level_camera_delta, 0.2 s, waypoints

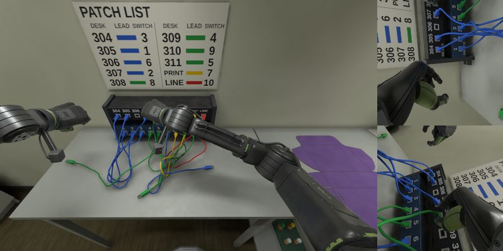R -141 367 455, -11 74 66, -87 -39 30, 2, tips 11 35 124, 18 57 125, 6 45 63, -10 43 56, -22 42 51. L -409 345 387, -55 71 44, -62 1 -78, 16, tips 15 -25 124, 15 -69 125, 6 -43 74, -10 -40 66, -22 -39 59. Base. Head 0 42. Camera 1350, 0 66 75, 100 0 0

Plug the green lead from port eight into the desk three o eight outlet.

R502500503500500500499t505519493i502484494m500500500r500500500l500500500 L500500500500500500499t500500500i500500500m500500500r500500500l500500500 B500500500
